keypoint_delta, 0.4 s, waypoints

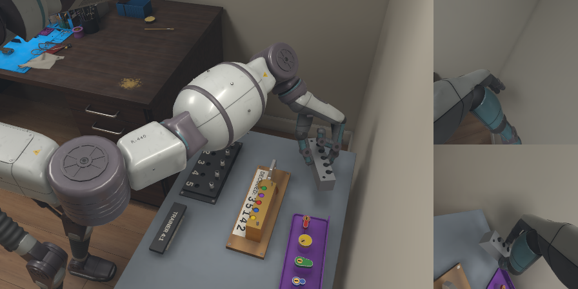R 206 689 632, -1 89 -45, 100 3 3, 15, tips 22 34 153, 24 82 155, 9 56 79. L 46 346 1106, 67 57 -48, -49 -14 -86, 119, tips 21 13 152, 30 -130 154, 6 -130 154. Camera 1642, -4 71 71, 100 6 0

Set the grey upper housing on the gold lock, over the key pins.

R458480481562501503528500519t502522493i503477493m500499501 L500500500500499500499499500
